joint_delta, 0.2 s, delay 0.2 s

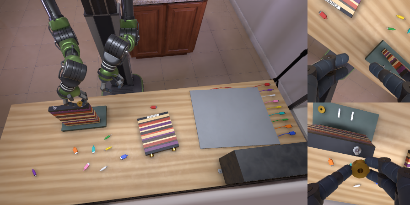R joints -23 37 76 -43 -109 -103, 647 -55 1163, 0 0 -100, -35 94 0, 18, tips 0 -17 144, 12 18 146, -12 17 146. L joints -5 24 107 29 -100 145, 595 126 1208, 0 0 -100, 61 -79 0, 31, tips 0 25 145, 12 -24 147, -12 -23 146. Torso joints 824. Base. Camera 1074 296 1923, -47 3 -88, 7 100 0

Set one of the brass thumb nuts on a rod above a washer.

R508466550514502499485t500510497i500491497m500489496 L500500499500500500499t500500500i500500500m500499500 B500500500
